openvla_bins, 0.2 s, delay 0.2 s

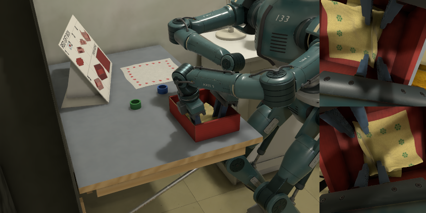R 205 38 1309, -16 87 47, -35 -50 79, 22. L 127 63 1274, 24 76 60, 35 51 -79, 22. Base. Camera 1488, -7 -87 -49

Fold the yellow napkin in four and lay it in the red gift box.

127 119 123 124 129 127 51 127 119 123 125 129 127 52 128 128 128
